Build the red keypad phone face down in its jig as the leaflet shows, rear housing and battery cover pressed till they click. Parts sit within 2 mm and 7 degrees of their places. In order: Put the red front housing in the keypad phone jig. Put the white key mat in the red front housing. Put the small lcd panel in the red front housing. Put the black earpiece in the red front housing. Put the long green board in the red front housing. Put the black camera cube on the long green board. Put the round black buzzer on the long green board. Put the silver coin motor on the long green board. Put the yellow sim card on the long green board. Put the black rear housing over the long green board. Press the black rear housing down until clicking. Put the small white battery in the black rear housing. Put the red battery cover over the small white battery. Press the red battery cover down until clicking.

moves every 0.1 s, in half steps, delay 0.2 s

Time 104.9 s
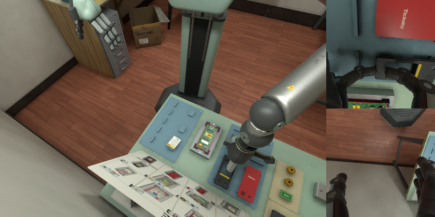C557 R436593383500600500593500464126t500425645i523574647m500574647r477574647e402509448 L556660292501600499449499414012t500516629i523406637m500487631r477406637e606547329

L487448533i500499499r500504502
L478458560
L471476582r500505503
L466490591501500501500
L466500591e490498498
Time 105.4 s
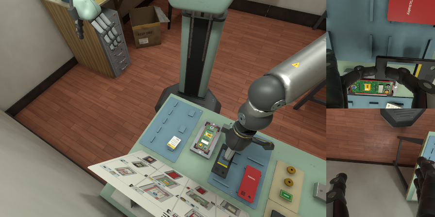C557 R436593383500600500593500464126t500425645i523574647m500574647r477574647e402509448 L551650303500600498449499414012t500516629i523410640m500487631r477411639e610542330

L469510583500500503500
L474518571
L483524547
L491526524
L498516510
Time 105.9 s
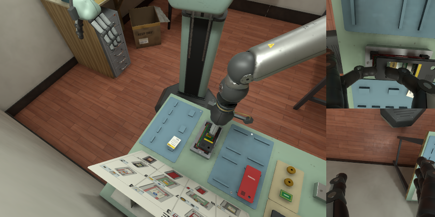C557 R436593383500600500593500464126t500425645i523574647m500574647r477574647e402509448 L544654323499600498449498414012t500516629i523410640m500487631r477413641e608544329

hold
hold
hold
L501500499501502499500
L501504499502502496500
L501506501502500496500
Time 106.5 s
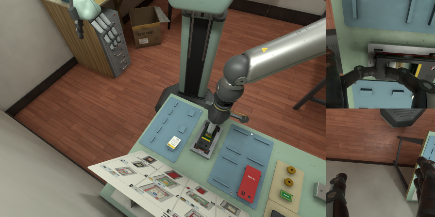C557 R436593383500600500593500464126t500425645i523574647m500574647r477574647e402509448 L543656324499600499449498414012t500516629i523410640m500487631r477413641e607546329

L501506501
L501506501
hold
hold
L501500501
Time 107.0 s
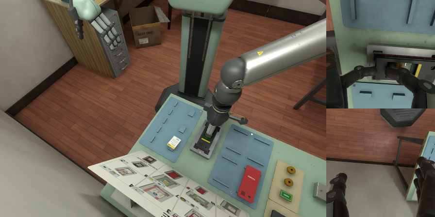C557 R436593383500600500593500464126t500425645i523574647m500574647r477574647e402509448 L543658324501600500449500414012t500516629i523410640m500487631r477413641e605547328

hold
hold
Lt500498499i500497498m500504498
Lt500499500i500499499m500501500
Lt500501500i500499500m500499500
hold
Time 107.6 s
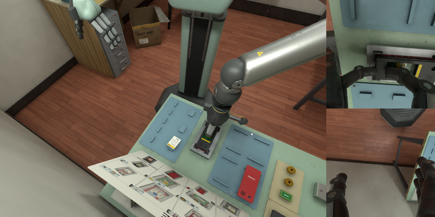C557 R436593383500600500593500464126t500425645i523574647m500574647r477574647e402509448 L543658324501600500449500414012t500516629i523410639m500487631r477413641e605547328

Lt500502500i500501501m500498500
Lt500502500i500501501
Lt500503500m500497500
Lt500501500i500494496r500493496
Li500491493r500489492
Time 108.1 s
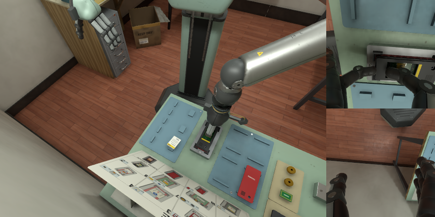C557 R436593383500600500593500464126t500425645i523574647m500574647r477574647e402509448 L543658324501600500449500414016t500518629i523411640m500485631r477413641e605547328

Lr500488491
Li500495496r500491493
Li500496497r500494495
Li500496497r500496497
hold
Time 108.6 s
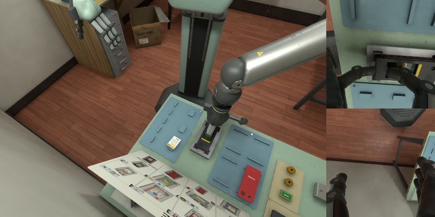C557 R436593383500600500593500464126t500425645i523574647m500574647r477574647e402509448 L543658324501600500449500414018t500519629i523405636m500483631r477400631e605547328

Li500496496
L501498501t500501500i500496496m500499500
L499490499t500505500m500495500
L496484493t500508500m500492499
L488488481501500501500t500511500m500489499
L482496471t500512502m500489500
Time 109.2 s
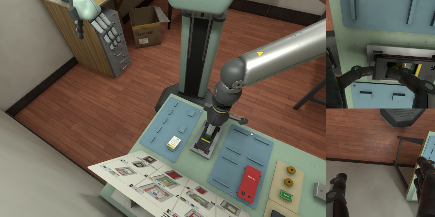C557 R436593383500600500593500464126t500425645i523574647m500574647r477574647e402509448 L543657323501600500449500414022t500521629i523403634m500481631r477397629e605546328

L481504469t500509501
L485510474t500506501m500495500
L492512488
L500514497
L501518501t500503501
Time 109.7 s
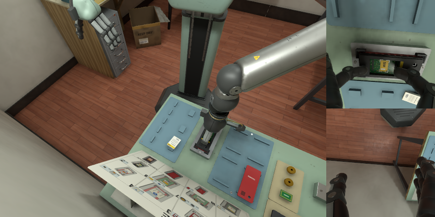C557 R436593383500600500593500464126t500425645i523574647m500574647r477574647e402509448 L539657316501600500449501414046t500532629i523403634m500469631r477397629e600547328

L501520501t500503501m500500501
L501520501
Lm500501503
L503514500t500504503
L504510502t500505504m500501504
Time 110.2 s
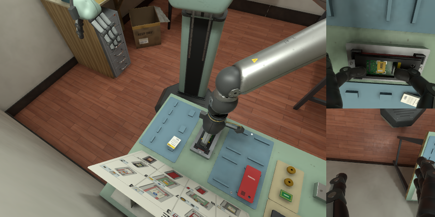C557 R436593384500600500593500464126t500425645i523574647m500574647r477574647e402509447 L539658316500600500449500414047t500532627i523403634m500467628r477397629e600548328

L501504501m500501504
L501496501t500505504m500501504
L501490501t500505504m500501504
L501486501
L501488501t500501501m500501501
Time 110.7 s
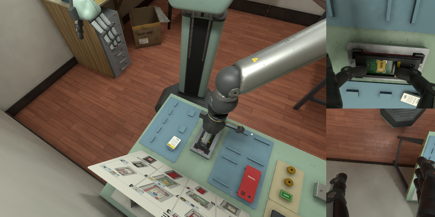C557 R436594383500600500593500464126t500425645i523574647m500574647r477574647e402509448 L538657316500600500449501414050t500535630i523403634m500468632r477397629e600547328

Lt500498498m500500498
hold
Lt500497498
L501496501i500495495m500500499e499492499
L494486500t500496499m500504499
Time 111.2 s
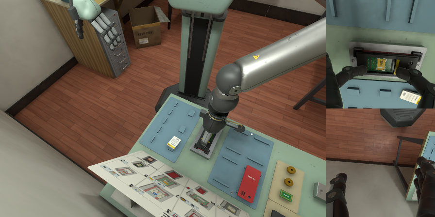C557 R436593383500600500593500464126t500425645i523574647m500574647r477574647e402509448 L538656316500600500449500414048t500535630i523403634m500468631r477397629e601546328

L483478499499494501500
L466478495496474504500t500496500m500505500
L450482491495452507500t500497500
L448490493494440508500t500497500m500502500
L452496494495436510500t500495499i500498498m500504498r500503502
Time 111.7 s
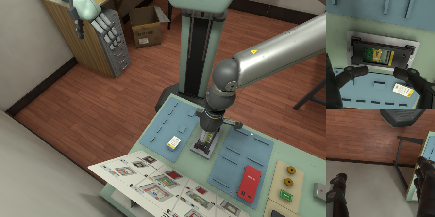C557 R436593383500600500593500464126t500425645i523574647m500574647r477574647e401509448 L531652314498600498466497406040t500530629i523402633m500473631r477397629e597545327

L458498495495436512500t500499500i500495496m500501500r500500499
L461500495495436512500t500498500i500496497m500504499r500501500e485516498
L462500493495438512500t500500501i500497498m500499501r500498498
L461500495496440514500i500497497
L461500495499438514500i500498498r500499500
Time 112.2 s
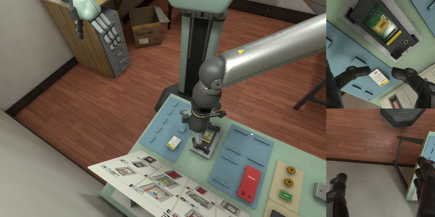C557 R436593383500600500593500464126t500425645i523574647m500574647r477574647e402509448 L519651312491599490525492403034t500527629i523400631m500476630r477399630e593550327

L459502493500438516500i500497497r500499500
L457510493500440518500
L454516496500442518500
L466522495501458513500i500496496e473526503
L480524499501476507500
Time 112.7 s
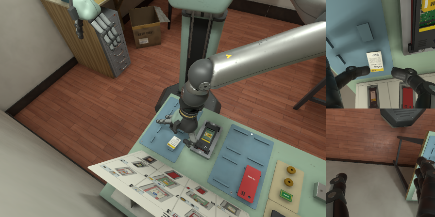C557 R436593383500600500593500464126t500425645i523574647m500574647r477574647e402509448 L507654310484597483574500432035t500528630i523400632m500475631r477397629e588558327

L493516501
L500504500499498501500
hold
hold
L501508501500500497500
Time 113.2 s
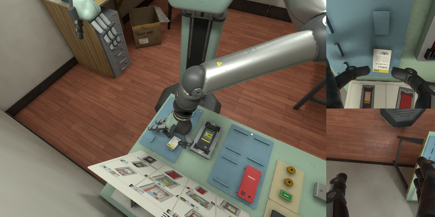C557 R436593383500600500593500464126t500425645i523574647m500574647r477574647e402509448 L504657310483597481581503441035t500528629i523400632m500475631r477397629e585560327

L501520501503500495500
L501524504
L501518501500500497500
L503510503
hold
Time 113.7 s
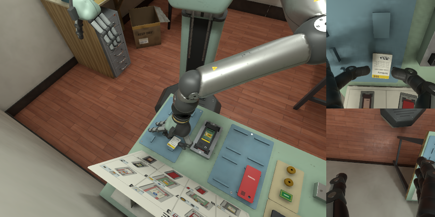C557 R436593383500600500593500464126t500425645i523574647m500574647r477574647e402509448 L504662310485597482581501441035t500528629i523400632m500475631r477397629e582562328

hold
L503498500
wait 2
Lt500496499i500497497m500503500
Lt500495499m500505500
hold
Lt500496500i500497497m500505500
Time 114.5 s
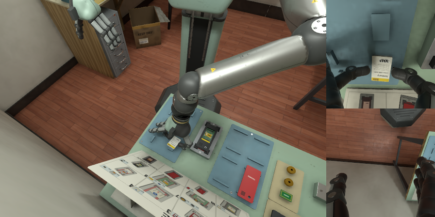C557 R436593383500600500593500464126t500425645i523574647m500574647r477574647e402509448 L504662310486597482581501441033t500526629i523400632m500476631r477397629e582563328

Lm500505500
Lt500501500i500498498m500503499r500501501
Lt500501499i500499499r500503502
L503498500i500501500r500504503
L501490501t500498499m500503499r500503503
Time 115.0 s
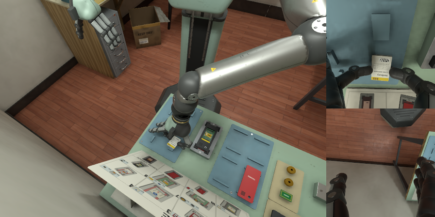C557 R436593383500600500593500464126t500425645i523574647m500574647r477574647e402509448 L504662310486597482581501441027t500524629i523402633m500479631r477398630e582562328

L503478500r500506504
L513462502501500499500i500498498r500506504
L524448506506498498500r500504503
L548448509510496496500r500502502
L576466513513494494500i500496497r500501501
